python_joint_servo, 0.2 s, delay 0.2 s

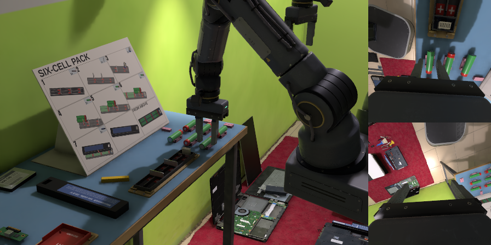R joints -7 9 5 105 -21 72 20, 393 -210 245, 0 0 -100, 0 100 0, 110. L joints -1 42 7 107 -40 41 -35, 443 157 25, -1 0 -100, 96 27 -1, 34. Torso joints 498. Base. Camera -486 1208 637, 65 -67 -37, -72 -70 0
right.servo_j([-0.125, 0.153, 0.084, 1.828, -0.373, 1.258, 0.342])
right.gripper.move(0.110)
left.servo_j([-0.010, 0.731, 0.127, 1.875, -0.694, 0.710, -0.614])
left.gripper.move(0.034)
torso.move(0.498)
base.move(0.000, 0.000, 0.000)

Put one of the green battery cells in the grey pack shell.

left.servo_j([-0.008, 0.735, 0.127, 1.872, -0.697, 0.709, -0.623])
left.gripper.move(0.000)
